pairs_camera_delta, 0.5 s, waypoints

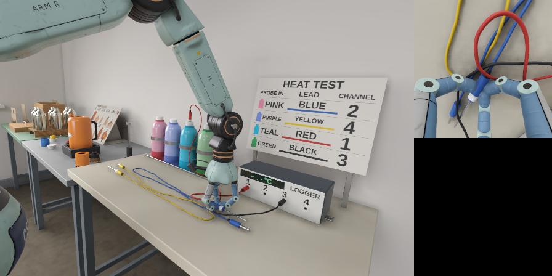R 36 207 640, -5 98 20, 70 -11 71, 6, tips 0 -19 132, 8 5 132, -3 4 133. Base. Camera 345, 6 -98 -20

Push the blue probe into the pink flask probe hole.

position x=-19 y=-33 z=+13 rotation rx=+0.0 ry=+0.0 rz=+0.1 grip=-2 thumb thumb_x=+0 thumb_y=+13 thumb_z=-8 index index_x=-16 index_y=-10 index_z=-15 middle middle_x=+16 middle_y=-12 middle_z=-16 | base forward=+0 left=+0 turn_left=+0.0
